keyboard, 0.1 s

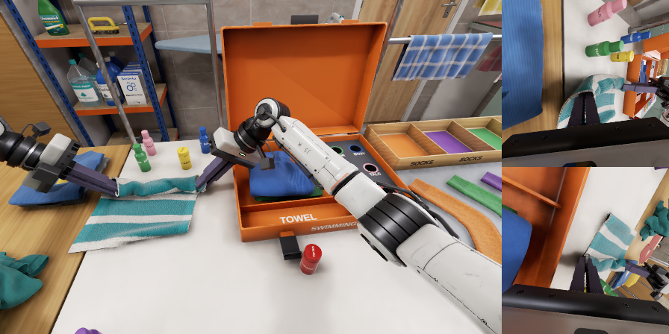R -127 435 419, -67 74 -6, -69 -64 -33, 5. L -339 434 394, 65 75 13, 70 -66 26, 4. Base. Head -5 42. Camera 1268, 0 67 74, 100 0 0

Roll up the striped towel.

R> s1 x5 L> x4
